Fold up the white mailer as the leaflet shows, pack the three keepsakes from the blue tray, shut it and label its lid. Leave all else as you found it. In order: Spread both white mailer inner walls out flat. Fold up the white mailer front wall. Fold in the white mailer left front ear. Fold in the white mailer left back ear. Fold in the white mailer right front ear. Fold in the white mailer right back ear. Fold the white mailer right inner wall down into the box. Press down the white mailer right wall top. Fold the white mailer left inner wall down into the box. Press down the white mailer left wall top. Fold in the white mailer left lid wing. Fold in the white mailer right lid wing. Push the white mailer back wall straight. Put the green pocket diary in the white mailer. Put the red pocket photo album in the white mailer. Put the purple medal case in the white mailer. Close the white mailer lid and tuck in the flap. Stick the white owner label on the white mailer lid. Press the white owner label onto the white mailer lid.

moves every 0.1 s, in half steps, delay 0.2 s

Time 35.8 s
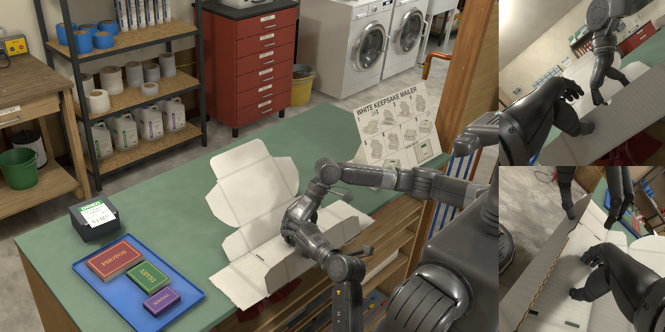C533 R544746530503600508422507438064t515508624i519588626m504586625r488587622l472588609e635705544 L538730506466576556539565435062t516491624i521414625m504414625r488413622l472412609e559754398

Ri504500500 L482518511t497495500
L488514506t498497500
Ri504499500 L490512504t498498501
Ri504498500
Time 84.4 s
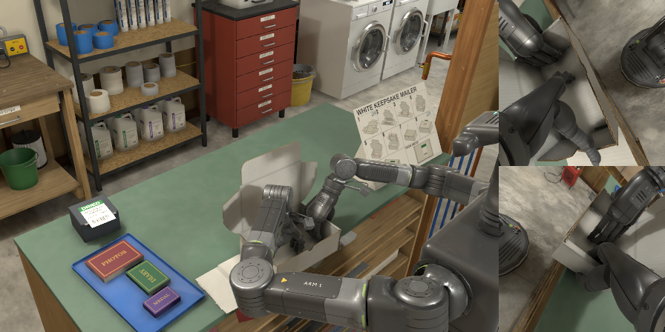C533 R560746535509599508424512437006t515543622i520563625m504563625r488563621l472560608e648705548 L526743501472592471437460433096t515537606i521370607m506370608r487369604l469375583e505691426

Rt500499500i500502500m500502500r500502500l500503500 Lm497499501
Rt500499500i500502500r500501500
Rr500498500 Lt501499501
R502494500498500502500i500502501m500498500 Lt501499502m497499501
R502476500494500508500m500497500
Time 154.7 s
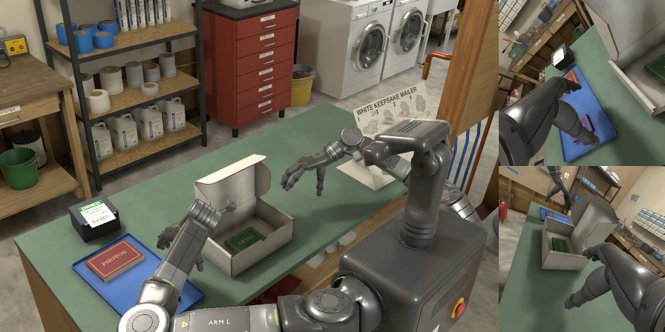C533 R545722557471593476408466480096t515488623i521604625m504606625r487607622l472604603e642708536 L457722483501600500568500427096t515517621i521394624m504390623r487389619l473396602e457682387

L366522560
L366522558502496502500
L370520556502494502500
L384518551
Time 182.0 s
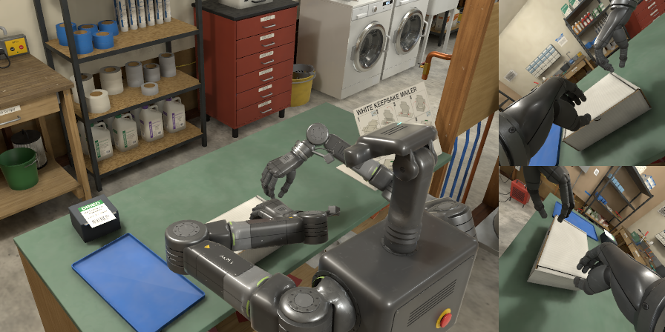C533 R524720548481598491413479456016t515531624i521563625m504563625r487563622l473565609e615705532 L516716508472588537552547428028t515474624i521431626m504432625r488431622l472429609e468682447

L400504503506500504500
L374506504510500506500e429488402
L356508506510498506500e431486390
L356506506510498506500e443488392
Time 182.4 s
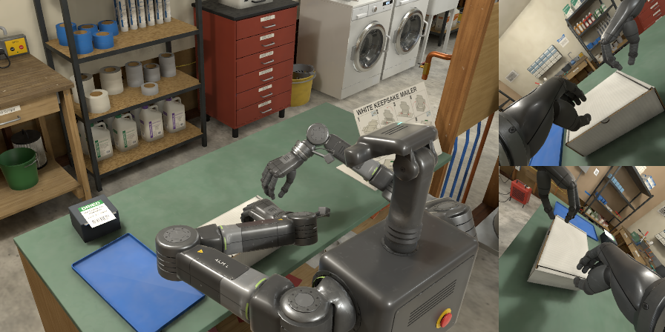C533 R524720548481598490413479456016t515531624i521563625m504563625r487563622l473565609e615705532 L507717508471587539551549429028t515474624i521431626m504432625r488431622l472429609e462682440

L358506508510500506500e455494397
L358508508510500508500e463498401
L356508508512500508500e473500409
L356508506512500506500e480502419
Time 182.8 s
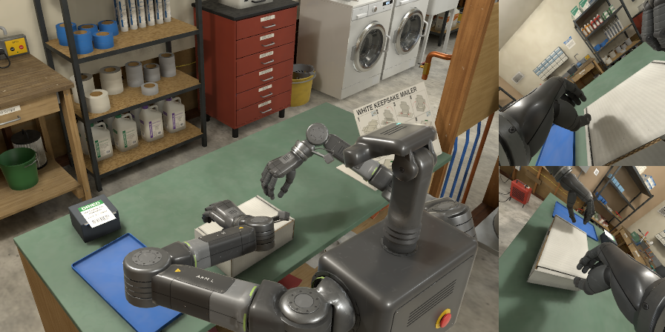C533 R524720548481598491413479456016t515531624i521563625m504563625r487563622l473565609e615705532 L480718511467584544550555433028t515474624i521431626m504432625r488431622l472429609e450680420

L358508506510500506500e488502438
L356508508510498506500
L360506508510498506500
L356508508512498506500
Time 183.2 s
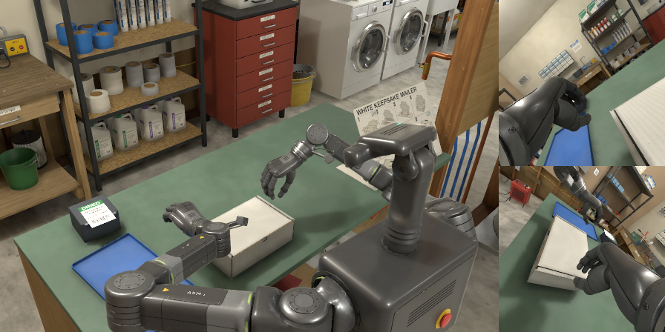C533 R524720548481598491413479456016t515531624i521563625m504563625r487563622l473565609e615705532 L452720513463579549547562437028t515474624i521431626m504432625r488431622l472429609e446680404

L360506508512500508500e500516490
L358510510510500508500e502516504
L367518520512500508500e505530528
L379532530514500508500
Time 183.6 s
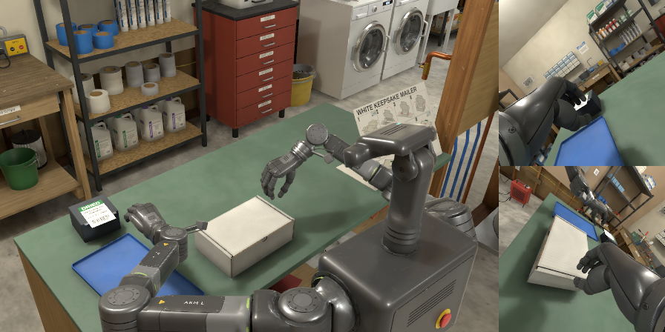C533 R524720548481598491413479456016t515531624i521563625m504563625r487563622l473565609e615705532 L424722515459574554545567441028t515474624i521431626m504432625r488431622l472429609e445682398

L415542538512500508500
L451542535508498506500
L483528526506498504500
hold
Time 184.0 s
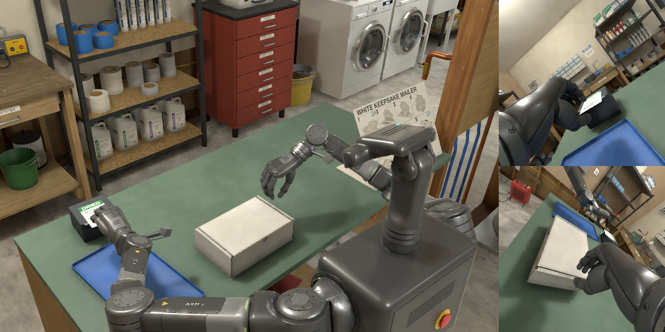C533 R523720548482598491413479456016t515531624i521563625m504563625r487563622l473565609e615705532 L402726519456568559541573445028t515474624i521431626m504432625r488431622l472429609e447690404

hold
hold
hold
hold
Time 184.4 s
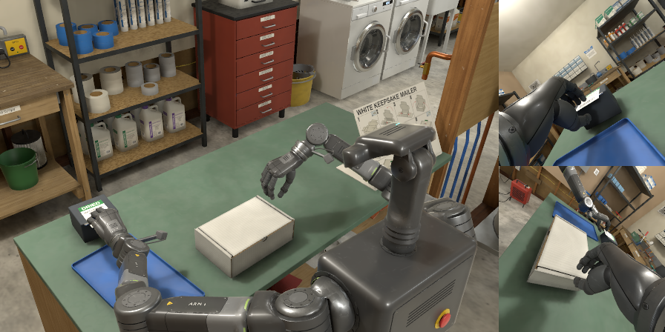C533 R524720548481598491413479456016t515531624i521563625m504563625r487563622l473565609e616705532 L398731523454566560540575448028t515474624i521431626m504432625r488431622l472429609e449695408

hold
L504496500
L506496500
hold
hold
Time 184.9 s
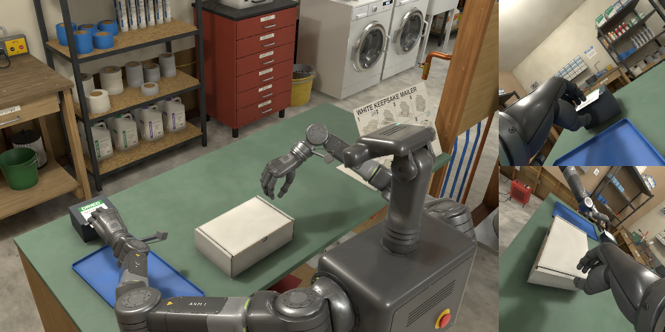C533 R524720548482598491413479456016t515531624i521563625m504563625r487563622l473565609e616705532 L398731523454565560540576448028t515474624i521431626m504432625r488431622l472429609e449695409

hold
L496498510506500504500
L487500520510500508500
L483502526516500512500
L481502525518500513500
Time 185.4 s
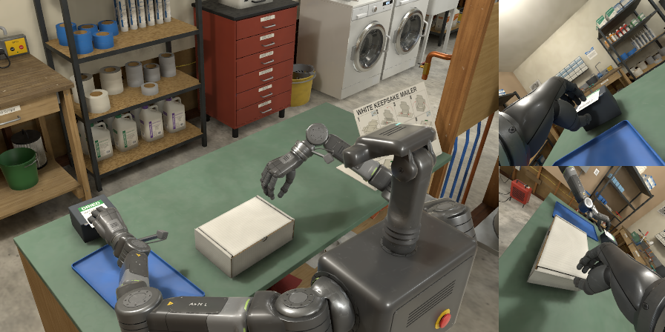C533 R524720548481598491413479456016t515531624i521563625m504563625r487563622l473565609e615705532 L398731524453564561539577450028t515474624i521431626m504432625r488431622l472429609e449696409

L485502520516500512500
L490500514512500508500t500497500i500503500m500502500r500503500l500503500
L496498506t500495500i500506500m500504500r500505500l500505500
Lt500495500m500504500r500505500l500505500
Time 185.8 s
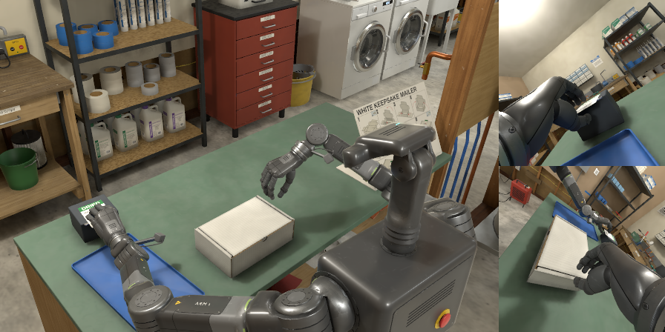C533 R523720548482598491413479456016t515531624i521563625m504563625r487563622l473565609e615705532 L394732529449553567533584458028t515474624i521431626m504432625r488431622l472429609e454703417

L502496500500500502500t500495500i500506500m500504500r500505500l500506500
Lt500496500i500506500m500504500r500505500l500506500
Lt500496500i500506500m500504500r500505500l500506500
L502498498t500496500i500506500m500505500r500505500l500506500
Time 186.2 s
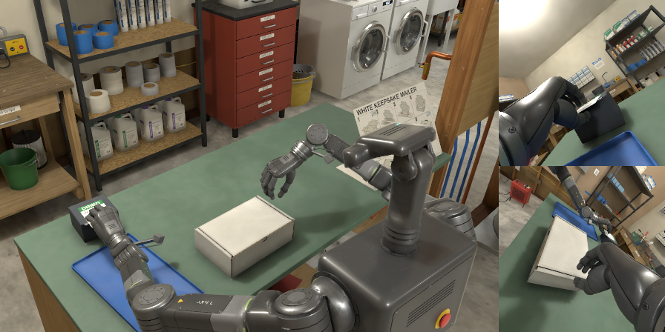C533 R524720548481598491413479456016t515531624i521563625m504563625r487563622l473565609e616705532 L393732530448552568531586459016t515468624i521439626m504437625r488437622l472436610e455704419

Lt500495500i500506500m500505500r500505500l501506500
Lt500495500i500506500m500505500r500505500l501506500
Lt500495500i500502499m500505500r500506500
Lt500494500i500501499m500505500
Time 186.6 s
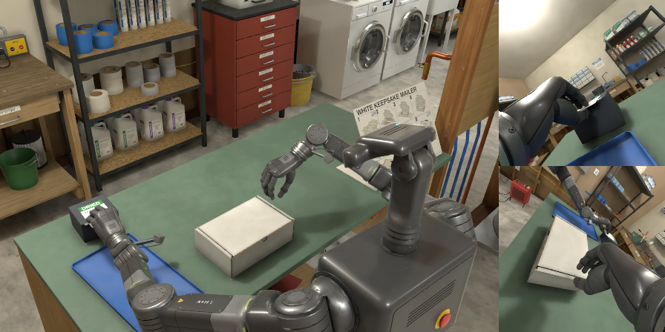C533 R524720548481598491413479456016t515531624i521563625m504563625r487563622l473565609e616705532 L393732530448551568531586459005t515464625i521445626m504443625r488443622l472444610e455704419

Lt500498499i500502499m500503500r500504500l500502500
Lt501491497i500508498m500501499r500502499l500504500
Lt502485494i499512496m500502498r500503499
L502498498t502480492i499513495m500503497
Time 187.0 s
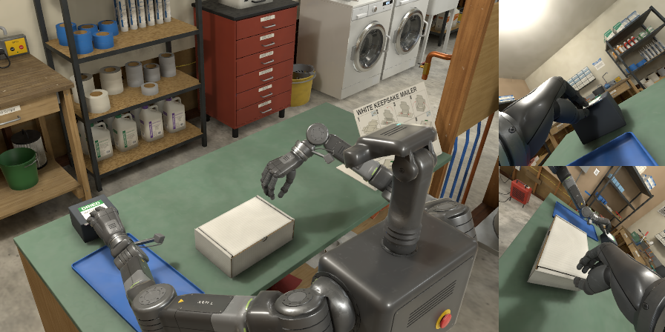C533 R524720548481598491413479456016t515531624i521563625m504563625r487563622l473565609e615705532 L393731530448551568531586459001t515463625i521447626m504446626r488448622l473448610e455704419

L502478500t502483494m500504498r500503499
L500450502i498514495r501504498
L502410502t501485494e479456481
L510386498e473442473
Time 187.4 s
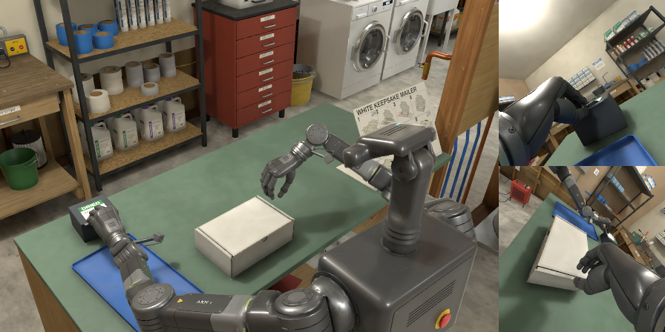C533 R523720548482598491413479456016t515531624i521563625m504563625r487563622l473565609e615705532 L393729530448551568531586459000t515459624i523448626m504447624r487448622l473451610e455703419

L546390497502500500500r499500500e473442465
L584422494e479460463
L614458495502498500500e487478470
L626480494e493492482
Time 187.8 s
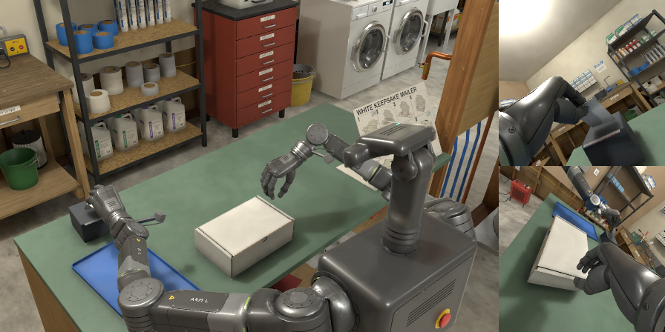C533 R524720548481598491413479456016t515531624i521563625m504563625r487563622l473565609e616705532 L398711531448551569531586460000t515459624i522449626m504446625r487452620l473451610e450694414

L634492496500496502500e498502492
L634492494e502506502
L634492496502498502500i498511496m501505498r501501500e508512516
L632494496502498500500e509512524
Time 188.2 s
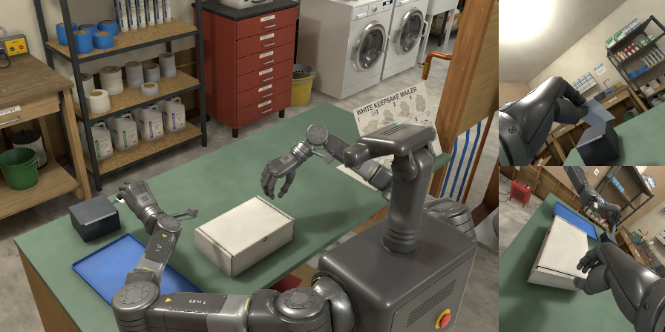C533 R524720548482598491413479456016t515531624i521563625m504563625r487563622l473565609e616705532 L421706529446550568531586461000t515459624i522449626m504446625r487451621l473451610e448691409

L636492496502498500500e515518536
L634494494502496500500e519520545
L634492496502496502500e522522553
L634492496e528522561
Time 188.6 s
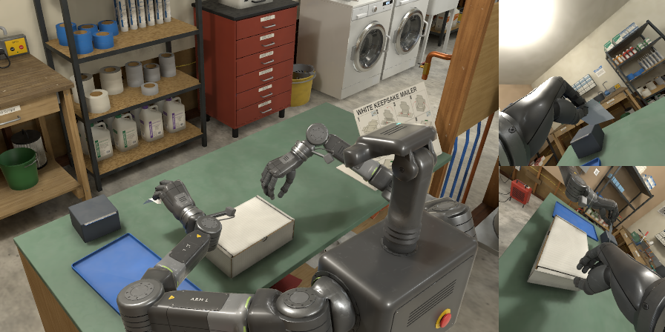C533 R524720548481598491413479456016t515531624i521563625m504563625r487563622l473565609e615705532 L446705528445550567532587462000t514459624i520450626m504447625r488452621l473451610e450693412

L632492496502498502500e536524567
L632492494e544524573
L630492494502496500500e552526578
L632492494e562526582
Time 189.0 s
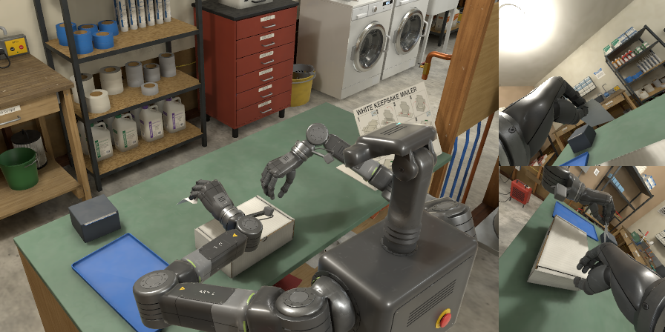C533 R524720548481598491413479456016t515531624i521563625m504563625r487563622l473565609e615705532 L472704527443548567531588463000t514459624i520450626m504447625r488452621l473451610e455697423

L632494494502496502500e570524582
L626502494t504485494i500510496m500505497e576534572
L594516495e567550544
L550528495e546558511
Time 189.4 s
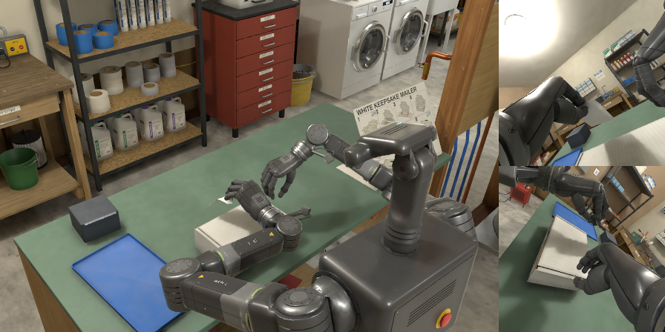C533 R524720548481598491413479456016t515531624i521563625m504563625r487563622l473565609e615705532 L497703526442547566532588465000t514459624i520450626m504447625r488452621l473451610e466702438

L516524496e522540497
hold
L498498496502500500500
L500498496
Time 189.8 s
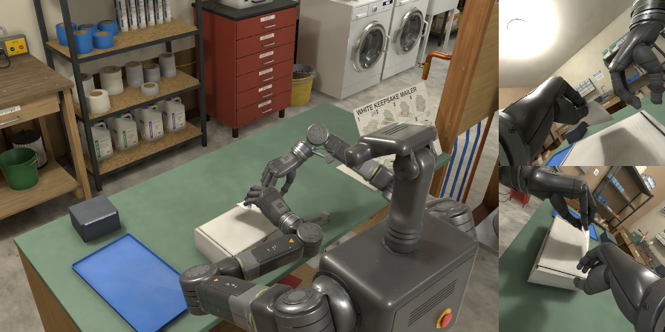C533 R524720548481598491413479456016t515531624i521563625m504563625r487563622l473565609e615705532 L507708526441547566532588465000t514460624i521451625m504447624r488452621l473451610e476711443

Li499508497
R492496496 L500508498
R478496489502500496500 L500524496e510532486
R458494483504500492500 L502534494e515542482
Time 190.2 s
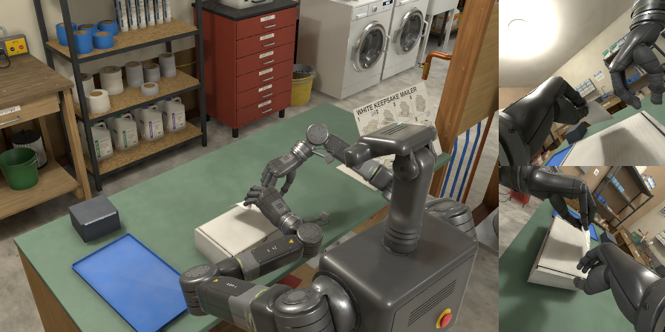C533 R524720548481598491413479456016t515531624i521563625m504563625r487563622l473565609e615705532 L507708526441547566532588465000t514460624i521451625m504447624r488452621l473451610e476712443

R443494476506500490500 L502532492498500498500e514536484
R431494470506500490500 L504524492498500498500e510518492
R429498464506500488500 L508524488496500496500e508514494
R433504458506500488500 L512524486496500496500e510516494
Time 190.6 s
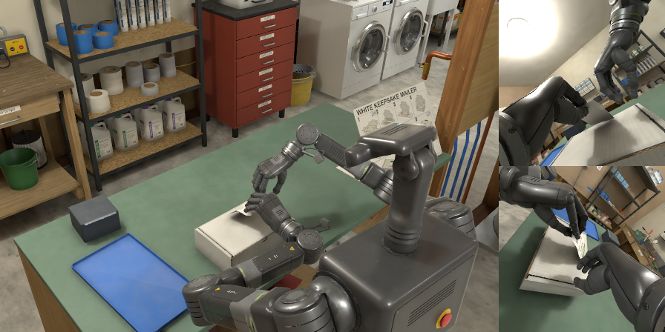C533 R517720546485599492412483455016t515531624i521563625m504563625r487563622l473565609e609703533 L507713525441547566532588465000t514460624i521451625m504447624r488452621l473451610e478718440

R439510452506500488500 L512524484494500494500e512522490
R447514452506500490500 L510522486494500494500e512526486
R453514455506500492500 L508522488494500494500e514528484
R467520465504500494500 L504516492e510522488
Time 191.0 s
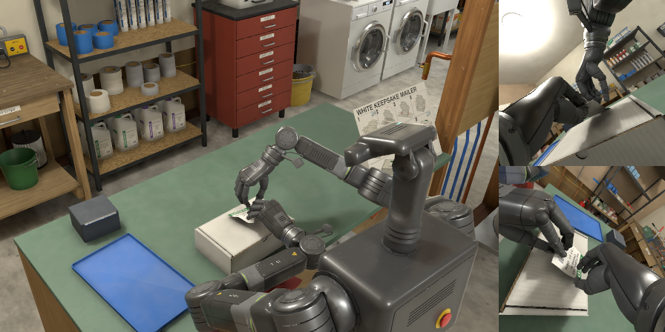C533 R504721538494600496411493455016t515531624i521563625m504563625r487563622l473565609e597700532 L509719523443552564535586462000t514460624i521451625m504447624r488452621l473451610e479721439

R483526477 L502508496
R498528492
R502524498
R502518498
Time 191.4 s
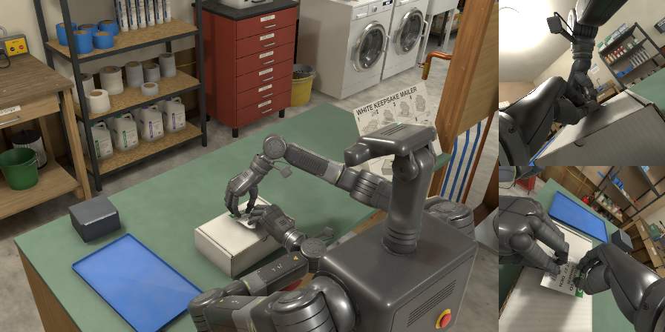C533 R498725533498600499411498455016t515531624i521563625m504563625r487563622l473565609e590701530 L510722522444554563537584460000t514460624i521451625m504447624r488452621l473451610e481725437

R502512498
R502512498 Lt502492498i500504499m500502499
L502498498t499500500i500499500m500499500
Lt500501500r500499500l500499500
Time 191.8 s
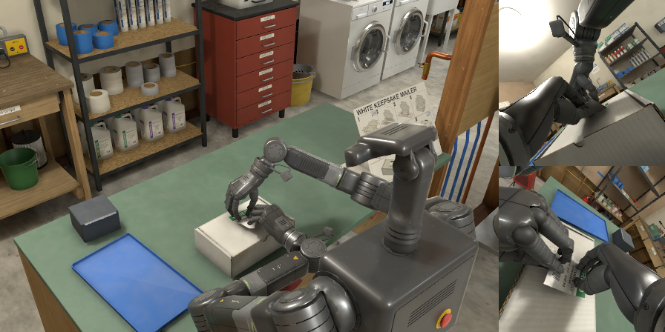C533 R498728533497600499411497455016t515531624i521563625m504562625r487563622l473565609e591702529 L510722522444554563537584460000t515460624i521450625m504447624r488452621l473451610e481725436

Lt500502500i500498501m500498500r500498500l500498500
Li500497501m500497500r500497500l500497500
Rm500501501 L500498498t501502499i500493501m500497500r500496500l500496500
Lt501509500i500487501m500491501r500489500l500489500
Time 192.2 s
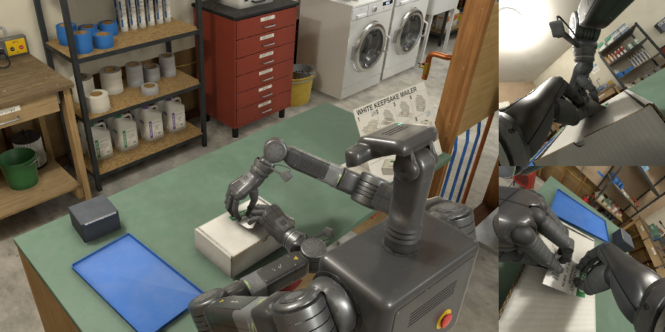C533 R498728533497600499411497455016t515531624i521563625m504562625r487563622l473565609e591702529 L510722522444554563537584460000t514463624i521450625m504446624r488451621l473449610e481725437

Lt501516500i500483500m500486501r500484501l500483500
Rm499501501 Lt502521499i500482499m500485501r500481501l500484500
Lt502518498i500488499m500491500
Rm499502502 Lt502512498l500492500
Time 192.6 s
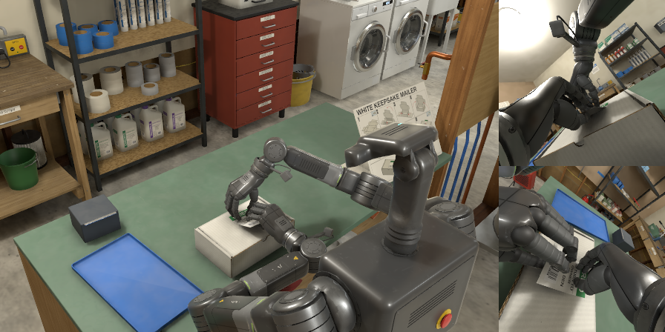C533 R498728533497600499411497455016t515531624i521563625m504562625r487563622l473565609e591702529 L510722522444554563537584460025t514475624i521436626m504434625r488437621l473435610e481725436

Rm500501501 Lt501507499
Lt500504500
Lt500502500
Rt499500500 Lt499500501
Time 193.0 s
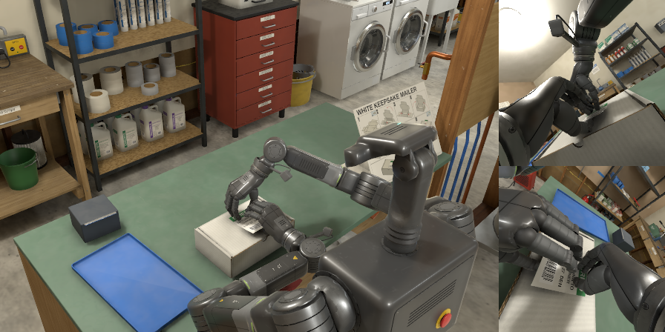C533 R498728533497600499411497455016t516531624i521563625m503562626r487563622l473565609e591702529 L510722522444554563536584460044t516487623i521427626m504428625r488427622l473426610e481725436

Lt499499501
Rm501501500 Lt499497501
Rt498500500 Lt499496501
Lt499496500
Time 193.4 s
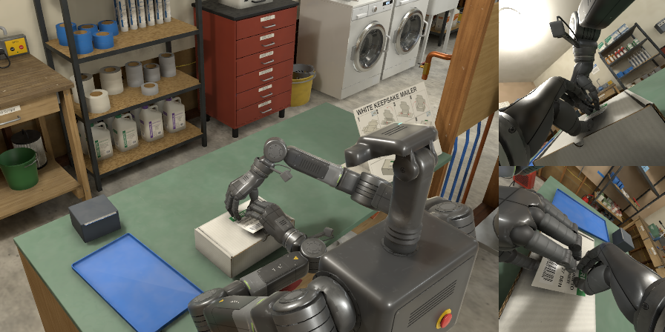C533 R498728533497600499411497455016t516531624i521563625m504563626r487563622l473565609e591702529 L510722522444554563536584460044t516486624i521427626m504427625r488427622l473425610e481725437

Lt499496500
L502498496
Rt499499501 L506498490t499498500
L515498480498500500500
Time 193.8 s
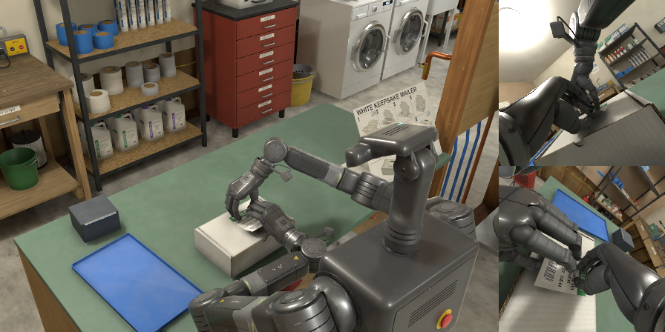C533 R498728533497600499411497455016t515532624i521563625m504563625r487563622l473565609e591702529 L510722522444554563537584460040t515482624i521427626m504427625r488427622l473425610e481725437

L525496471496500498500t499499500e520526489
L533492463496500496500t499500500e528536485
Rt496498500m499500500 L529492467496500496500e528536485
L517494478t500499500e518520491
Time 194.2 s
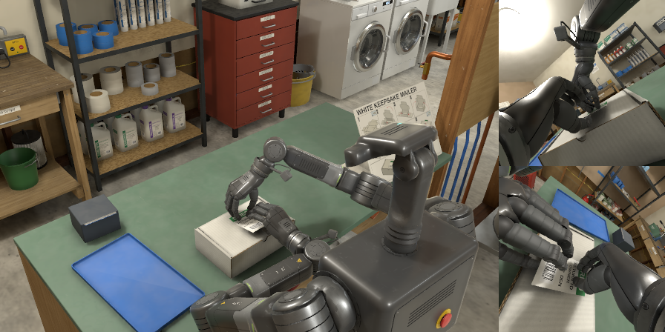C533 R498728533498600499411497455016t516532625i521563625m504563626r487563622l473565609e591702529 L513722518444555562537583459038t515480624i521427626m504427625r488427622l473425610e483727436

L506496490
hold
Rm501499499
hold
